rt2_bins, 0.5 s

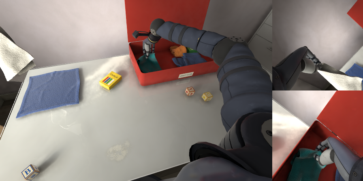R 679 -407 76, -12 3 -99, 96 -24 -12, 6, tips 16 39 123, 22 60 126, 4 60 126, -12 55 122, -27 56 109. L 671 162 467, 47 -2 -88, -79 43 -43, 0, tips 13 -37 125, 17 -50 125, 4 -49 127, -13 -47 122, -28 -49 110. Base. Head -28 50. Camera 118 -36 549, 57 -30 -77, -47 -88 0

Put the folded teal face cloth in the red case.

0 152 122 110 131 142 128 255 128 128 128 128 128 128 128 128 128 128 128 128 128 128 128 128 128 128 128 128 128 255 128 128 128 128 128 128 128 128 128 128 128 128 128 128 128 128 128 128 128 128
